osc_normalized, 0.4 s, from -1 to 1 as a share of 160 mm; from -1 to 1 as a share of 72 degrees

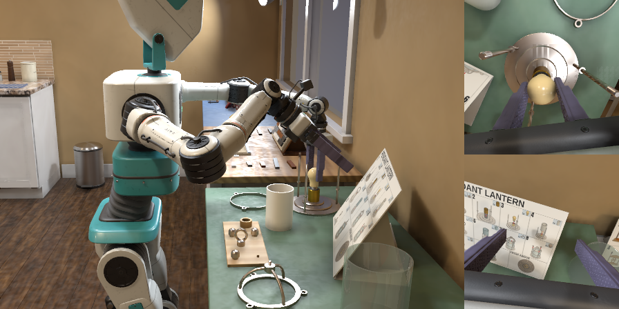R 562 -292 326, 76 -5 -64, -7 -100 0, 128. L 621 195 118, 0 0 -100, -38 93 0, 48. Base. Camera 182 -1510 682, 8 96 -27, 100 -8 1

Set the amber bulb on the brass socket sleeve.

[0.000, 0.000, 0.000, 0.000, 0.000, 0.000, -1.00, -0.001, 0.002, -0.002, -0.003, 0.005, -0.463, 0.08, 0.000, 0.000, 0.000]
